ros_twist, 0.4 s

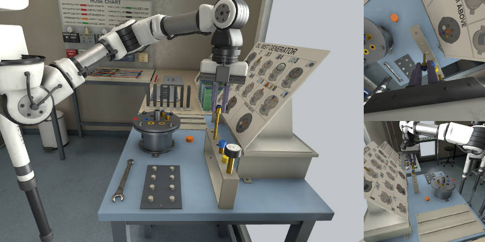R 729 -105 1054, 1 0 -100, 88 -47 1, 14. Camera 485 -579 1237, 26 88 -40, 96 -26 5

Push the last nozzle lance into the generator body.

twist: {linear: {x: -0.123, y: 0.142, z: 0.025}, angular: {x: 0.00, y: 0.00, z: 0.00}}
gripper: {position: 0.000}
